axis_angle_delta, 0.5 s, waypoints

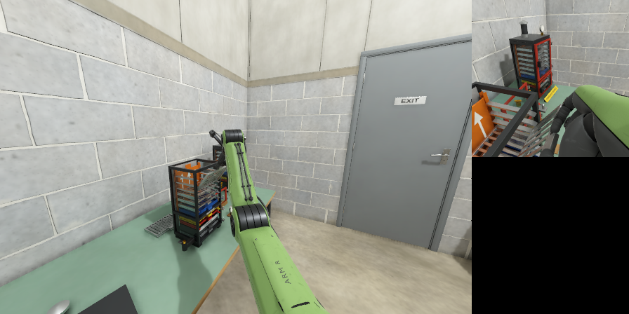R 687 -499 1107, 53 19 -82, 36 -93 1, 15, tips 19 26 107, 18 66 109, 6 45 63, -10 37 59. Base. Head -43 12. Camera 118 -65 1308, 71 -67 -20, -69 -73 0

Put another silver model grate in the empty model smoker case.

position: -3.1 -0.9 -6.1; rotation: -0.35 0.94 -0.03 9.2; gripper: 0.0; thumb: 0.0 1.7 -0.8; index: 0.3 -1.7 -0.9; middle: 0.0 0.0 0.0; ring: 0.0 0.1 -0.1
base: 0.0 0.0 0.0
head: -0.1 0.1
